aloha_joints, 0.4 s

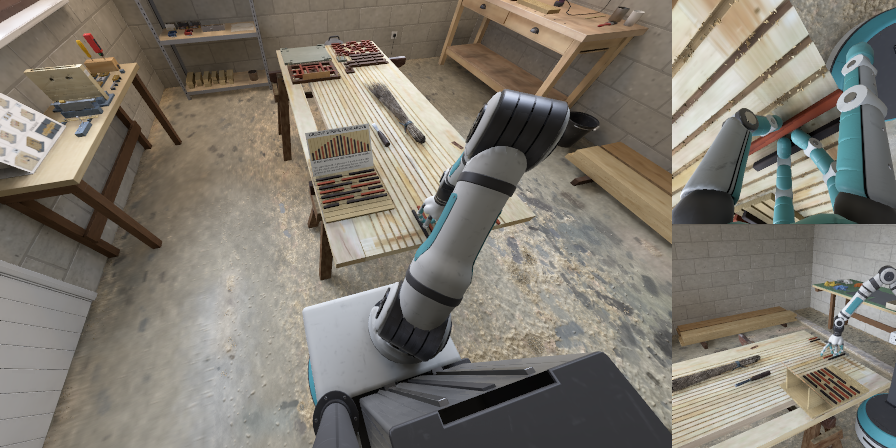R joints 43 35 112 0 30 -132, 422 -344 766, 3 -4 -100, 2 100 -3, 18, tips 0 -17 146, 100 -33 140, 11 13 145, -10 14 146, -89 -29 145. Torso joints 604. Base. Head -15 56. Camera 10 166 1538, 54 -14 -83, -26 -97 0
[0.759, 0.615, 1.956, -0.005, 0.521, -2.304, 0.11, 0.000, -0.017, 0.146, 0.100, -0.033, 0.140, 0.011, 0.013, 0.145, -0.010, 0.014, 0.146, -0.089, -0.029, 0.145, 0.604, 0.000, 0.000, 0.000, -0.260, 0.978]

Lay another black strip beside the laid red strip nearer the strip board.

[0.758, 0.589, 1.961, -0.005, 0.542, -2.303, 0.12, 0.000, -0.018, 0.146, 0.111, -0.036, 0.131, 0.011, 0.015, 0.146, -0.010, 0.014, 0.146, -0.108, -0.035, 0.133, 0.604, 0.000, 0.000, 0.000, -0.257, 0.978]
